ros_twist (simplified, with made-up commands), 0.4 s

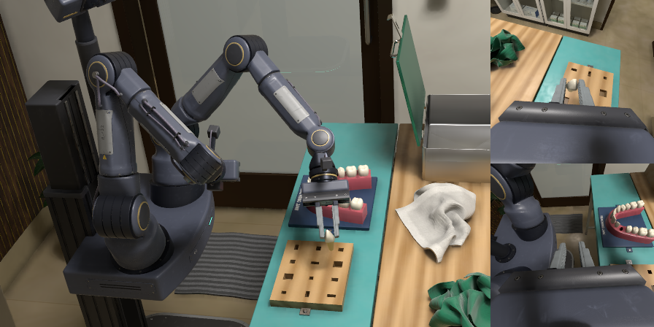R 281 -49 218, -6 76 -64, 100 8 0, 24. L 548 -137 126, 16 -75 -64, -98 -21 0, 23. Base. Camera 817 -1501 1195, -27 81 -52, 96 24 -12

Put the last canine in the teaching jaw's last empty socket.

right_twist: {linear: {x: 0.000, y: 0.001, z: 0.000}, angular: {x: 0.00, y: 0.00, z: 0.00}}
right_gripper: {position: 0.024}
left_twist: {linear: {x: -0.058, y: 0.204, z: 0.010}, angular: {x: -0.01, y: -0.01, z: 0.72}}
left_gripper: {position: 0.019}
cmd_vel: {linear: {x: 0.000, y: 0.000}, angular: {z: 0.000}}
